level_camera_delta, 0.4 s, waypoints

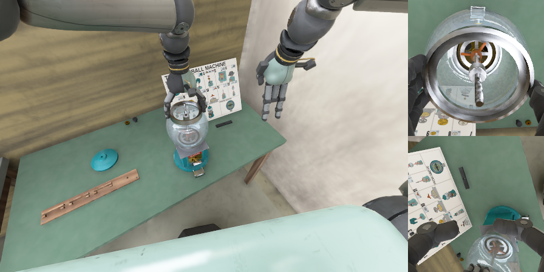R 196 317 430, -3 94 35, 15 35 -93, 35, tips 0 -28 129, 23 99 132, 0 26 131, -23 103 129. L -68 389 415, 4 99 -9, -92 0 -38, 117, tips 0 69 145, 23 -62 146, 0 -66 147, -23 -61 147. Base. Camera 726, 0 80 60, 100 0 0

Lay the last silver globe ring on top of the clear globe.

R500500500500500500501t500500500i500504496m500500500r500500500 L500502498509500503485t500477504i500516502m500513502r500515502 B500500500
